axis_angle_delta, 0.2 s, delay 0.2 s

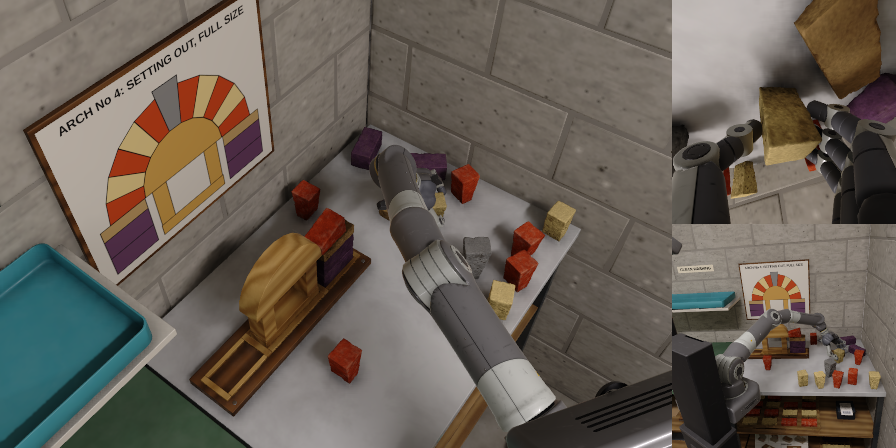R 829 -203 65, 11 -54 -84, 96 -17 24, 50, tips 0 -38 176, 30 36 178, 0 35 178, -30 35 178. Base. Camera -118 476 1376, 59 -25 -77, -40 -92 -1

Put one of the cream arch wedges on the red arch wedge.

position: -0.1 0.0 0.7; rotation: 0.94 -0.28 0.20 0.1; gripper: 3.3; thumb: 0.0 2.3 -0.7; index: 0.0 -1.3 -0.3; middle: 0.0 -1.3 -0.3; ring: 0.0 -1.2 -0.3
base: 0.0 0.0 0.0
